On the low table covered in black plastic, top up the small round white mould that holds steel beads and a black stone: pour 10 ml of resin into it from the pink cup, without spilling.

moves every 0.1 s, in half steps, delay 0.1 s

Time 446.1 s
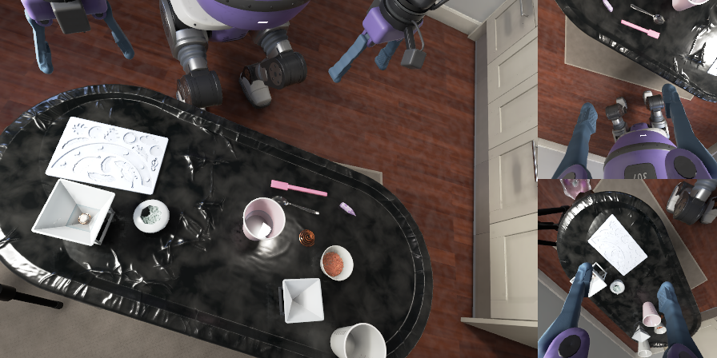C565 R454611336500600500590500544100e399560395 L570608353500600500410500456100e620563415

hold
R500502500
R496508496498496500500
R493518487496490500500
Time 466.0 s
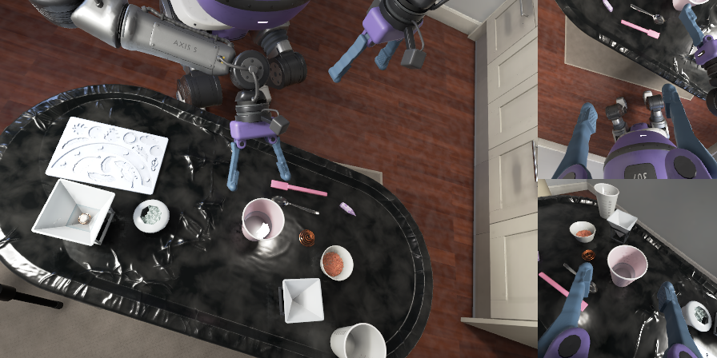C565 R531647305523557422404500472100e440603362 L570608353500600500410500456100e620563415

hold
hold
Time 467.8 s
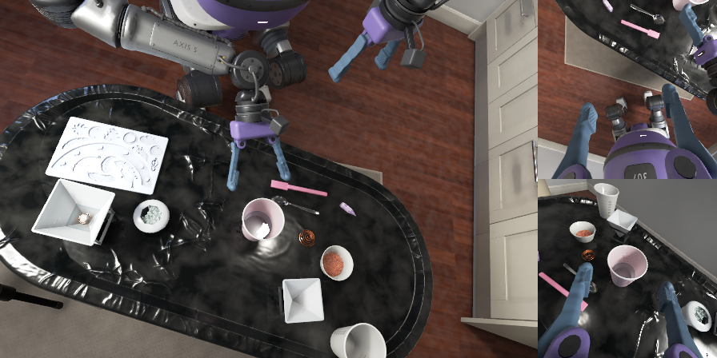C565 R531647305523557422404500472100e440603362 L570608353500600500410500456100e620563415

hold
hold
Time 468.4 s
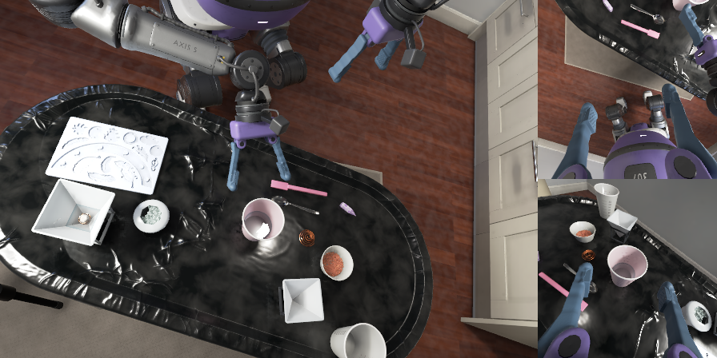C565 R531647305523557422404500472100e440603362 L570608353500600500410500456100e620563415

hold
hold
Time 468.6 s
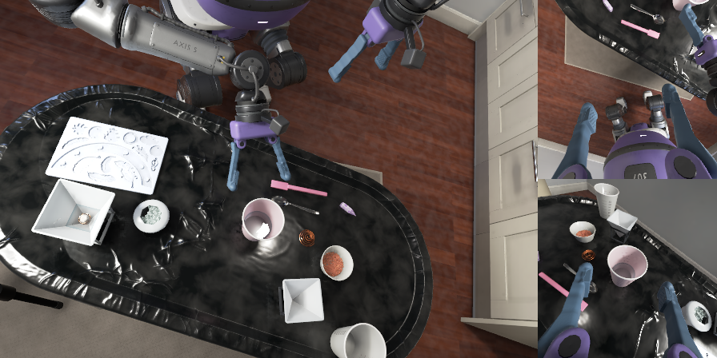C565 R531647305523557422404500472100e440603362 L570608353500600500410500456100e620563415

hold
hold
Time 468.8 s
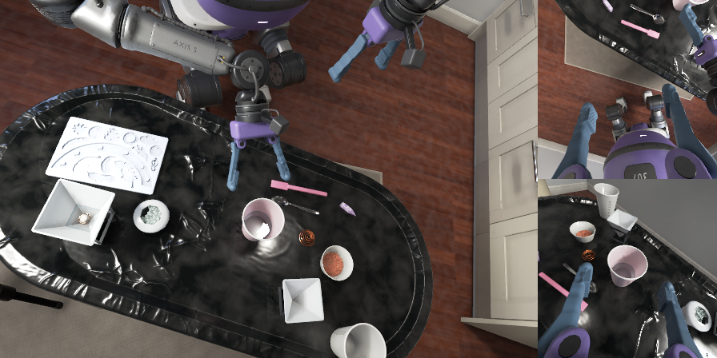C565 R531647305523557422404500472100e440603362 L570608353500600500410500456100e620563415

hold
hold
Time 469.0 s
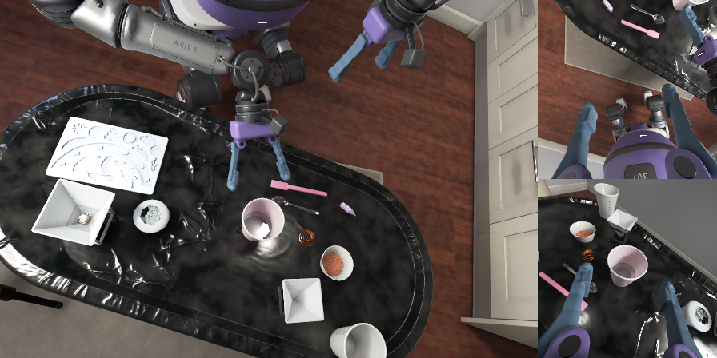C565 R531647305523557422404500472100e440603362 L570608353500600500410500456100e620563415

hold
hold
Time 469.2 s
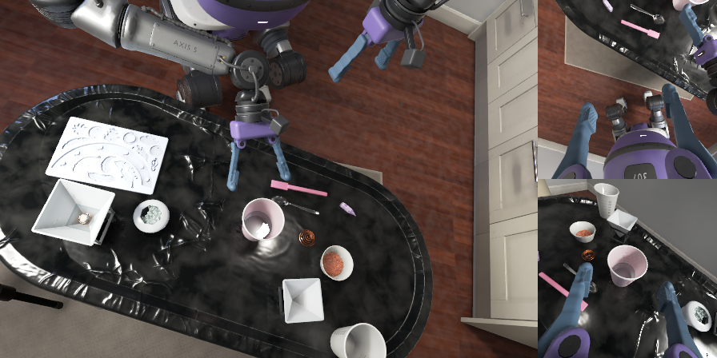C565 R531647305523557422404500472100e440603362 L570608353500600500410500456100e620563415

hold
hold
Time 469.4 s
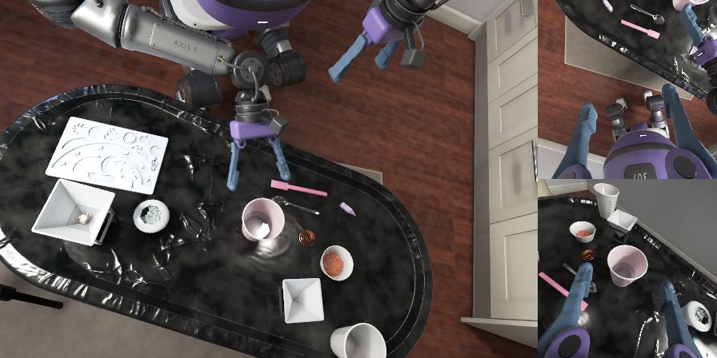C565 R531647305523557422404500472100e440603362 L570608353500600500410500456100e620563415

done
